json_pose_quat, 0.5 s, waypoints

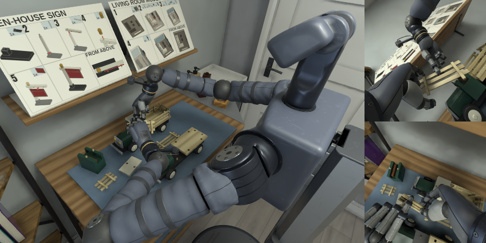R 585 87 205, -47 35 -81, 87 4 -49, 0, tips 15 40 124, 24 54 126, 7 54 125, -10 42 56, -22 41 51. L 568 143 204, 85 -5 -52, -47 34 -81, 47, tips 15 -4 125, 15 -90 126, 6 -43 74, -10 -41 65, -21 -39 59. Base. Camera -21 541 820, 49 -60 -63, -75 -66 5
{"right": {"position": [0.585, 0.087, 0.205], "rotation": [0.306, -0.689, -0.655, 0.053], "gripper": 0.000, "thumb": [0.015, 0.040, 0.124], "index": [0.024, 0.054, 0.126], "middle": [0.007, 0.054, 0.125], "ring": [-0.010, 0.042, 0.056], "little": [-0.022, 0.041, 0.051]}, "left": {"position": [0.568, 0.143, 0.204], "rotation": [0.389, -0.492, 0.718, -0.300], "gripper": 0.047, "thumb": [0.015, -0.004, 0.125], "index": [0.015, -0.090, 0.126], "middle": [0.006, -0.043, 0.074], "ring": [-0.010, -0.041, 0.065], "little": [-0.021, -0.039, 0.059]}, "base": [0.000, 0.000, 0.000]}

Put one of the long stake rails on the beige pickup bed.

{"right": {"thumb": [0.018, 0.065, 0.113], "index": [0.021, 0.041, 0.120], "middle": [0.005, 0.043, 0.119], "ring": [-0.011, 0.042, 0.056], "little": [-0.021, 0.041, 0.051]}, "left": {"position": [0.550, 0.148, 0.219], "ring": [-0.010, -0.041, 0.066]}}
